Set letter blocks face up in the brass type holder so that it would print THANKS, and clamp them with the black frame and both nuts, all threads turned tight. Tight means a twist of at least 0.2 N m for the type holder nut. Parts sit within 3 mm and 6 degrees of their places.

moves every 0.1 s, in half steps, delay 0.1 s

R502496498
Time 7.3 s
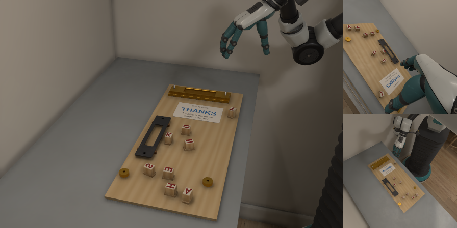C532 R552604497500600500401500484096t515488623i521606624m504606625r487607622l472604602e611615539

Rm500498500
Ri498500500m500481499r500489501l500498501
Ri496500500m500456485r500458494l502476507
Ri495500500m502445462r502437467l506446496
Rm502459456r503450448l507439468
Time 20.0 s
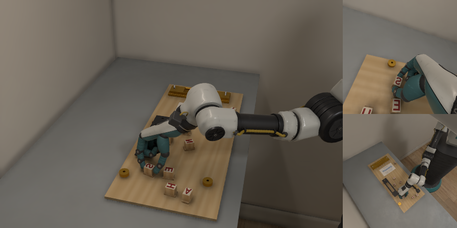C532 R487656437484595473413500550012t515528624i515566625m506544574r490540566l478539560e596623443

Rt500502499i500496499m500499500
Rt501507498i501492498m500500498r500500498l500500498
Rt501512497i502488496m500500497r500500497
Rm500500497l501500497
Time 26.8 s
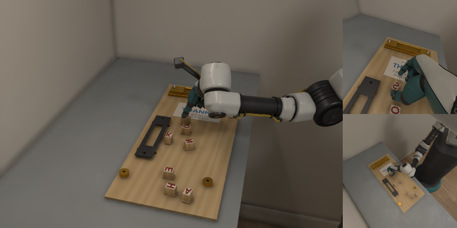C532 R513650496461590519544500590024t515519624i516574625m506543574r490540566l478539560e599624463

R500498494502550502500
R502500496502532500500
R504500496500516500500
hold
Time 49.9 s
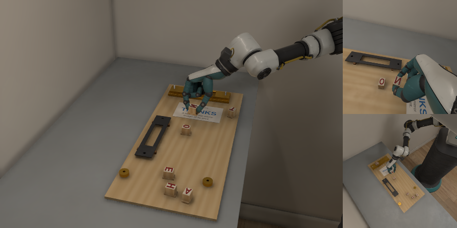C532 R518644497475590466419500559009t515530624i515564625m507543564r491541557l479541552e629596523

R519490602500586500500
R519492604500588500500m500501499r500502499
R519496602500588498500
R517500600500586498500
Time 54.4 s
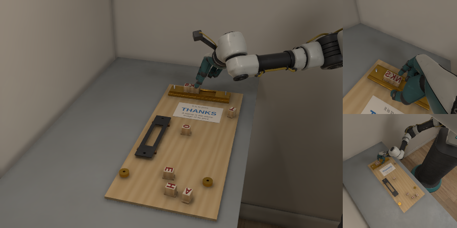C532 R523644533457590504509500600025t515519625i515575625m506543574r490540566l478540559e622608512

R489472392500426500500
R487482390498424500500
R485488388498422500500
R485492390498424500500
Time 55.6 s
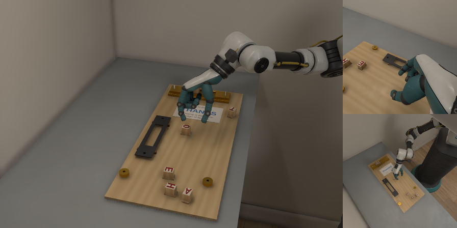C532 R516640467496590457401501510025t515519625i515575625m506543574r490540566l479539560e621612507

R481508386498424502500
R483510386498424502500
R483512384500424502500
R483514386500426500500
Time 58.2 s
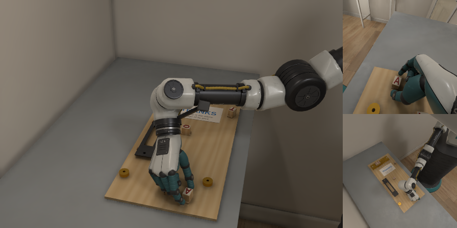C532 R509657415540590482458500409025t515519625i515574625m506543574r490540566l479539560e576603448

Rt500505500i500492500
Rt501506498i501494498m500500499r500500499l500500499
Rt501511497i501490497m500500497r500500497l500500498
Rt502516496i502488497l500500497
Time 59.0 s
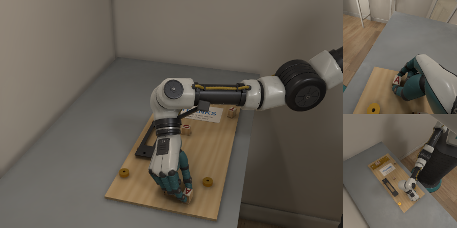C532 R509657415540590482458500409008t515531624i516565625m506544570r490540562l479540556e576603448

R504492504500504500500
R506486514500510500500t501512496m500500497r500501497l500500498
R508480534500524500500
R512480558500538500500m500500497r500501498l500501498
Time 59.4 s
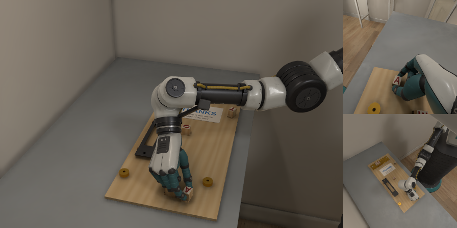C532 R509656416540590480456500410008t515531624i515565625m506544567r490540559l479541554e577606450

R517480578500550500500
R521480596500562500500m500501498r499501499l500501498
R523480608500572500500
R525482612500576500500
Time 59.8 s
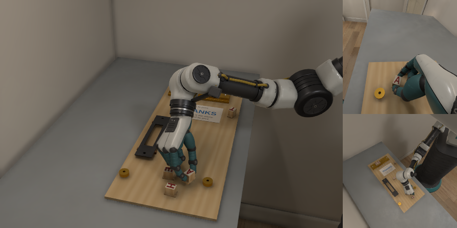C532 R511652433529590467425500434009t515531624i515565625m506544564r490542557l478542551e596620472

R525484610498576500500r500501499
R525486610498576500500
R523488610500576500500
R523488612500576498500
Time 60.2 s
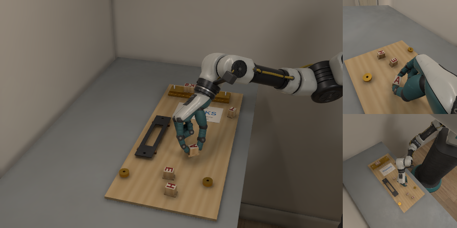C532 R515649455508590457402500481009t515531624i515565625m506545563r490542556l478542551e616620496

R525488610500576500500
R525490606500576500500
R523492604500576500500
R521490606500578500500
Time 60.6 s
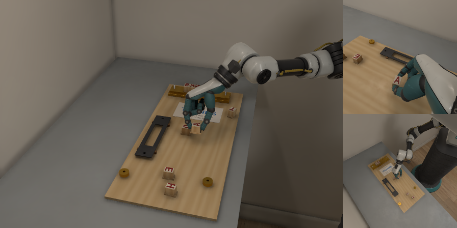C532 R519648474489590457403500526009t515531624i515565625m506545563r490543556l478542551e627612509

R521490608500578500500
R521492606500576500500
R519494606502576500500
R519494608502580500500
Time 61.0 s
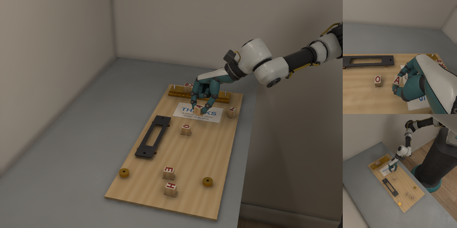C532 R523646499466589470434500575009t515531624i515565625m506545563r490543556l478542551e633599521

R519496608502580498500
R519496608500580498500
R517496606500578498500
R517496600502574498500
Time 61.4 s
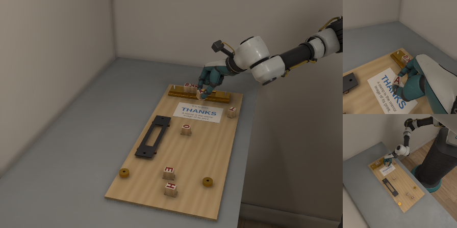C532 R526646518457589488475501597009t515531624i515565625m506545563r490543556l478542551e631598521

R515500586502564498500
R512502564502548498500
R508504542500534498500
R506502520
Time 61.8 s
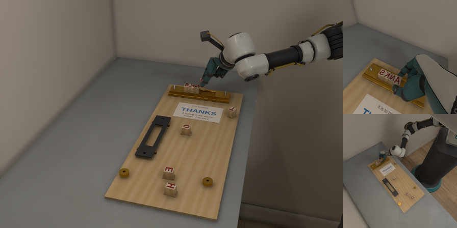C532 R529646536456590508518500598009t515531624i515565625m506545563r490543556l478542551e626603517

R504500504500506500500
R502498500502502500500
hold
hold
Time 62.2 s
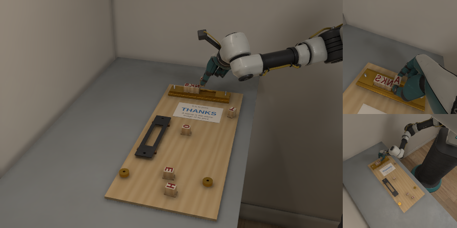C532 R529646539457590511526500597009t515531624i515565625m506545563r490543556l478542551e624606515

R502496498
hold
R502498498
R502508496
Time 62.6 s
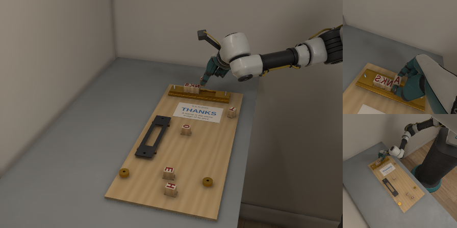C532 R529646539457590511526500597009t515531624i515565625m506545563r490543556l478542551e624605515

R502518494
R502526494
R500524496
R498520498
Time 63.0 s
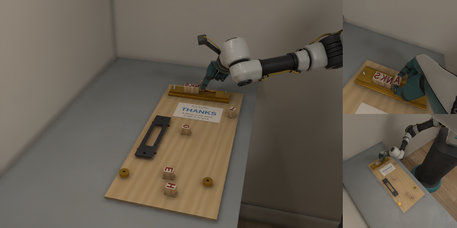C532 R529651538458590511526500597009t515531624i515565625m506545563r490543556l478542551e625609512

R496512500
R498510500t500512497m500500499
R500506498
hold
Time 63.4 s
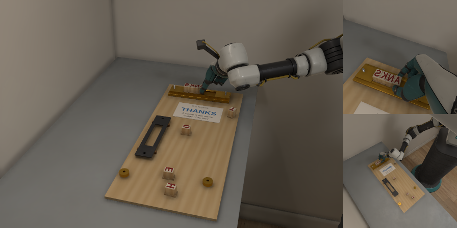C532 R529654539457590511526500597009t514531624i515565625m506545563r490543556l478542551e624611510

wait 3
R500498498
hold
hold
Rt501511497i502489497
Rt500505499i501495499
Rt500499500i500501500
Rt500497500i500503500
Rt500495500i500504500
Rt500489500i500509500m500499504r500498502l500499501
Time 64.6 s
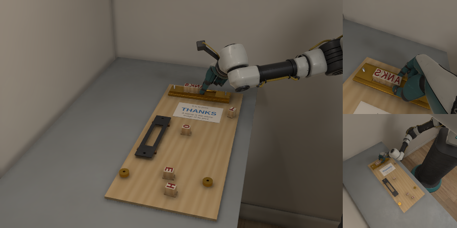C532 R529654539457590511526500597012t514529624i515567625m506545562r490543556l478542551e624612509

Rt501491500i500507500m500498507r500498506l500498505
Ri500504500m500499509r500500505l500499504
Rr500500503l501498504
Rm500501504r500500502l501499504
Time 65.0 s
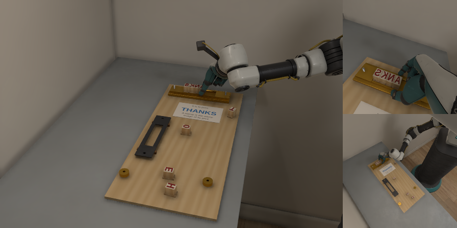C532 R529654539457590511526500597024t515519624i515575625m506543570r490541561l478540555e624612509

Rm500500503r500500502l501499504
Rr500500502
Rr500500502
R500490498r500500502
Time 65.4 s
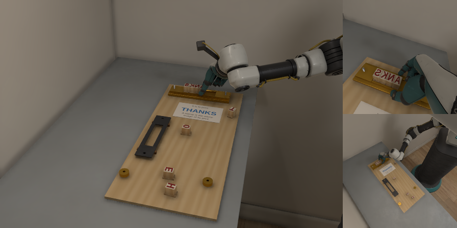C532 R529655539457590511526500597025t515519624i515575625m506543574r490541564l479539559e624612509

R500482498
R500464492500498500500r500499501
R498446484500496500500r500499501
R492434462500488500500
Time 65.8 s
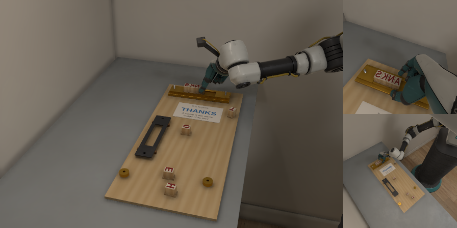C532 R528649537457590511524500597025t515519624i515575625m506543574r490540566l479539559e624608512

R486434436500478500500
R481444412500468500500
R477458402500464500500
R475472396500462500500
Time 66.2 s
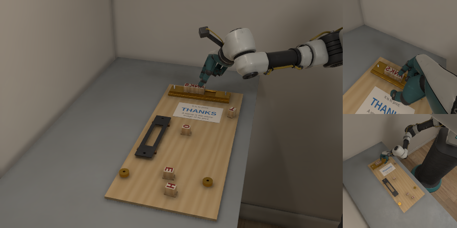C532 R525638522456590503506500600025t515519624i515575625m506543574r490540566l479539559e623609511

R475480392500462500500
R475488392500462502500
R475494392500462502500
R475498392500460502500
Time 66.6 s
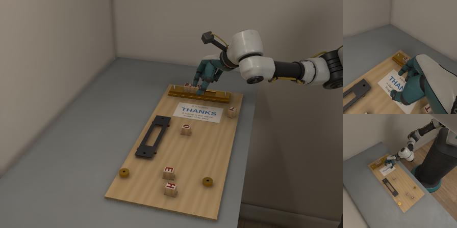C532 R520635500456590491479500598025t515519624i515575625m506543574r490540566l479539559e620621496

R475500392500462500500
R475502392498462500500
R473506394498462500500
R475508394500460502500
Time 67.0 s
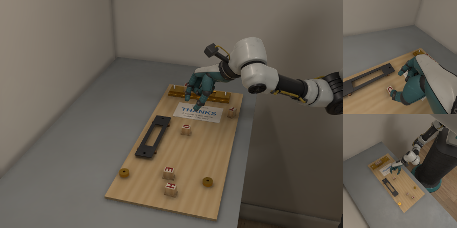C532 R514636478461590479454500589025t515519624i515575625m506543574r490540566l479539559e617629478

R475510394500462502500
R475512392498462502500
R475514394498462500500
R475516394500462500500
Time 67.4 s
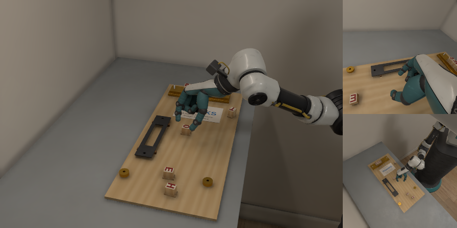C532 R509640457467589469432500574025t515519624i515575625m506543574r490540566l479539559e614632460

R475516394500462502500
R475520394498462502500
R477522396498464502500
R477524402500466500500
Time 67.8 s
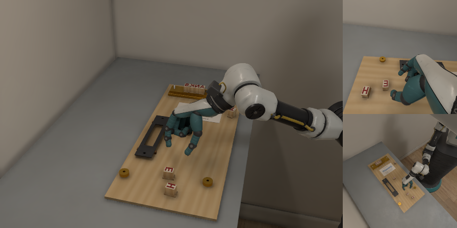C532 R504644435476589462416500554025t515519624i515575625m506543574r490540566l479539559e611631446

R479526408500468500500
R483526428500474500500
R490522452498482502500
R496514476
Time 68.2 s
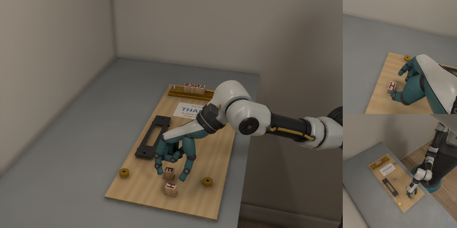C532 R500650420484589458407500537025t515519624i515575625m506543574r490540566l479539559e608629438

hold
R502498498500500500500
hold
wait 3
R504496500
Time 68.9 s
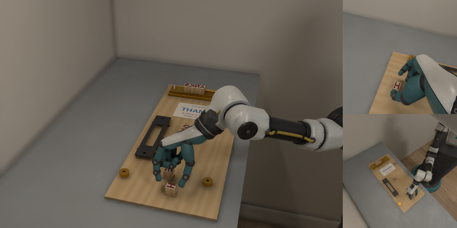C532 R500651420484589457407500536025t515519624i515575625m506543574r490540566l479539559e608629438

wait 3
R504512500
R504528500
R504530500500502500500
R502520498
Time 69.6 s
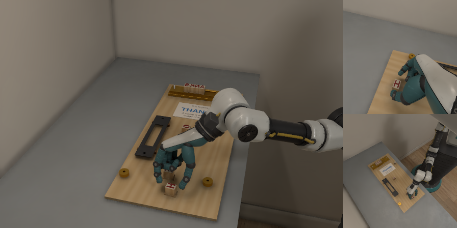C532 R500655420484589457407500536025t515519624i515575625m506543574r490540566l479539559e610630439

R502508498
hold
hold
Rt500506500i500494500
Rt500512500i500488500
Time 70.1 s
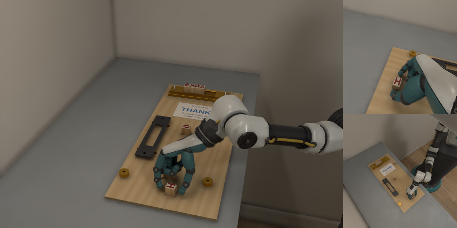C532 R500657420483589457407500537025t515519624i515574625m506543574r490540566l479539559e610630439

Rt500512500i500489500
Rt500504499i500495499
Rt500508498i501492498m500500497r500501498l500501498
R502494498t501512496i502487496r500500497l501500497
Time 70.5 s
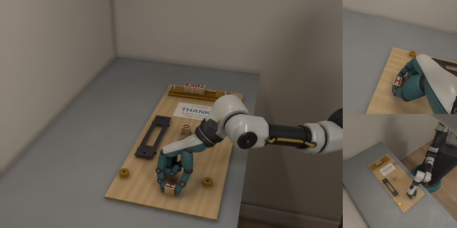C532 R500657420483589457407500537011t515528625i515565626m507543574r490540566l479539559e610630439

R504484502i502488497m500500497r500500497l501500497
R506470512t501512497m500500497r500500497l501500497
R512456536m500500497r500500497
R520448562m500500497r500500497l500500498
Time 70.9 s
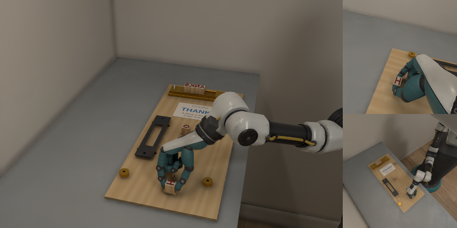C532 R501653421483589457407500537009t515530624i516564625m507543570r490540562l479539555e610630441

R525448586m500500497r500500497l500500498
R529454600
R531462610m500500497r500501498l500501498
R533466612
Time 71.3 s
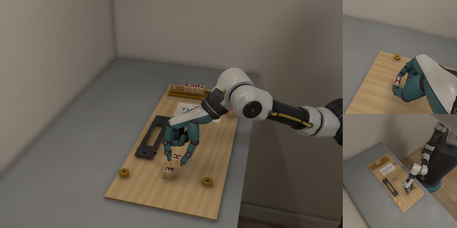C532 R505644439483589458407500537009t515530624i516564625m507543567r490540559l479539553e612631461

R533474612
R533478612m500501498r499501498l500501499
R533484610
R533490608
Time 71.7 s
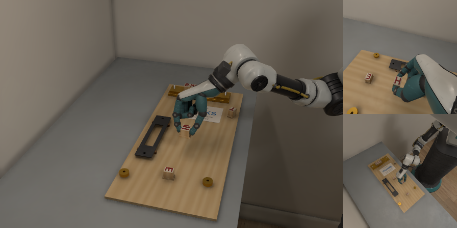C532 R512640462483589458407500537009t515530624i516564625m507544564r490541557l479541551e619622494

R525500586m500501499r500502499l500501500
R520508562
R510508532
R504502512
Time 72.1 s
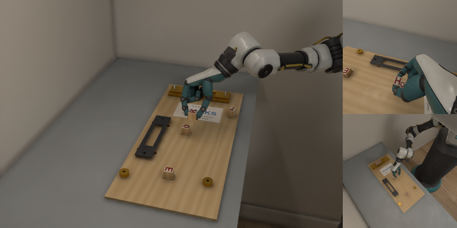C532 R517641479483589457407500537010t515530624i516564625m507545563r490543556l478542551e626607514

hold
hold
R500498498
R500494498
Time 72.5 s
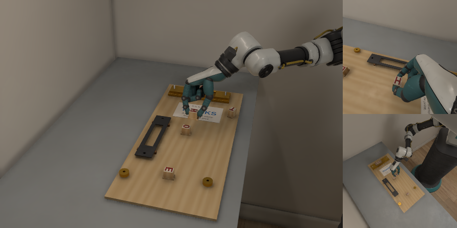C532 R517641479483589457407500537010t515530624i516564625m507545563r490543556l478542551e626606515

R500480498e500484500
R500464498e502470498
R500456498e502462494
R502468498e502470494
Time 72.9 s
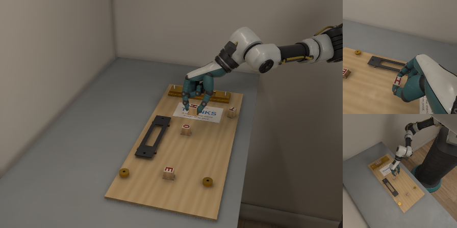C532 R517635479483589457407500537010t515530624i516564625m507545563r490543556l478542551e626602514

R502484498e502484496
hold
hold
Rt502511497
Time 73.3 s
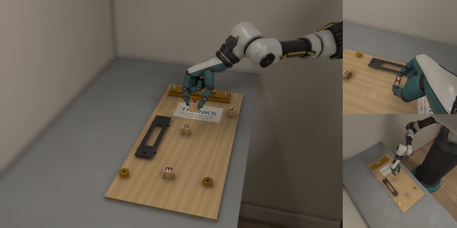C532 R517634479483589457407500537010t515530624i516564625m507545563r490543556l478542551e626600513

hold
hold
R508498516500514500500
R514502538500530500500
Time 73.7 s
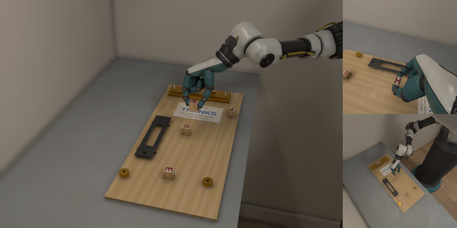C532 R517634480483589457407500537010t516530624i516564625m507545563r490543556l478542551e626600513

R524504566500550500500
R529506584500564500500
R533508594502574500500
R533510598502578500500
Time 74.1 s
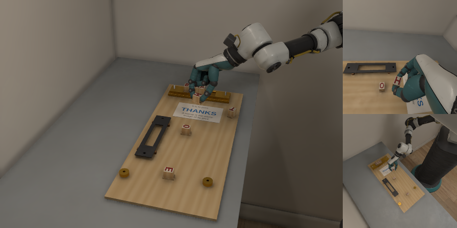C532 R522636497467589468431500573010t516530624i516564625m507545563r490543556l478542551e632592521

R533512600502580500500
R531514600500580500500
R531516600500582500500
R531518598502580500500
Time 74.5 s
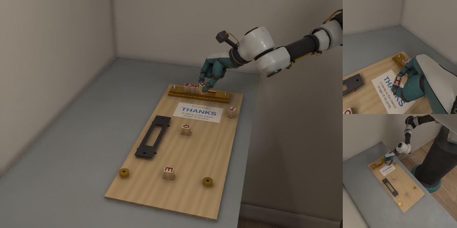C532 R528639518455589490479500598010t516530624i516564625m507545563r490543556l478542551e633594520

R529522592502574498500
R525526582500566498500
R518528558500548498500
R510526534500532500500
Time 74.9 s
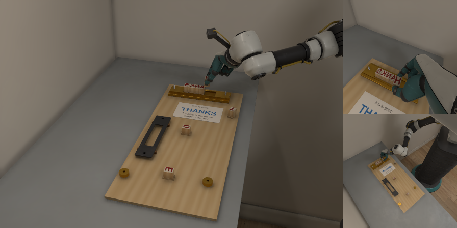C532 R533644535455589510523500597010t516530624i516564625m507545563r490543556l478542551e629601514

R506514512
R502504502500506500500
hold
hold
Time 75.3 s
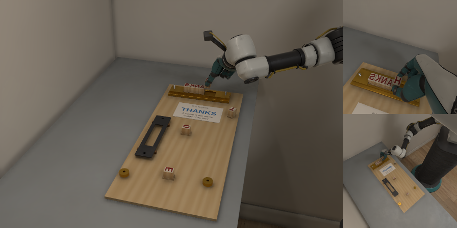C532 R533646537456589513530500595010t516530624i516564625m507545563r490543556l478542551e628603511

R500496498502500500500
hold
hold
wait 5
R500506498500496500500
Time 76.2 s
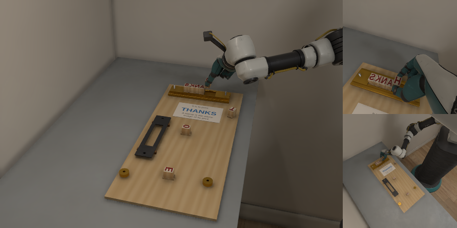C532 R533646537456589514530500595010t516530624i516564625m507545563r490543556l478542551e628604511

R502516500500494500500
R502526500
R502526500500498500500
R498522498
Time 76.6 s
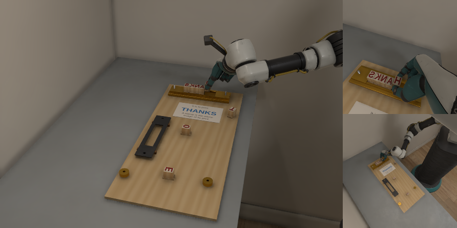C532 R533651537456589513527500596010t516530624i516564625m507545563r490543556l478542551e629606509

R496514500
R496510498
R500506498
hold
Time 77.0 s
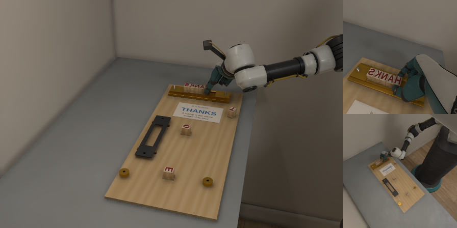C532 R533654538456589513527500596009t516530624i516564625m507545563r490543556l478542551e628607507

R500504498
hold
Rt500510498i502487496
hold
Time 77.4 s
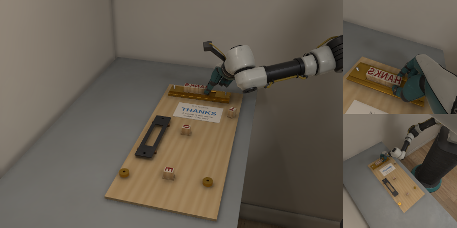C532 R533654538456589513527500596009t516530624i516564625m507545563r490543556l478542551e628608507

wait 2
Rt500505498i500494498
Rt500500499i499500500
Rt500498500i500502500
Rt500496500i501504500
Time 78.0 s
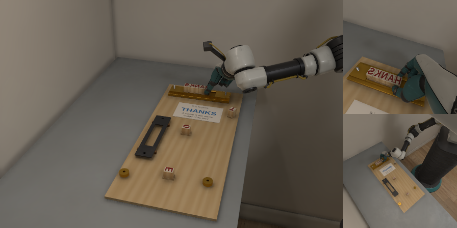C532 R533654538456589513527500596012t515529624i515566626m507545563r490543556l478542551e628608507

Rt500490501i501509500m500500502r500499502l500499501
R500496498i500509500m500499506r500497503l500500503
Rt500494500i500505500r500499505l500499504
Rm499500506r500499503
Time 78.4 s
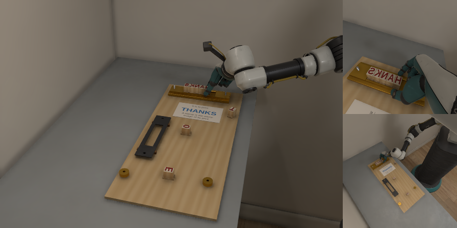C532 R533654538456589512527500596025t515520624i516575625m507544567r490541559l478541554e628608507

Ri500499500m499500506r500500502l501498505
Rm500499505r500499505l501498503
Ri499500500l501499503
Rr500500504
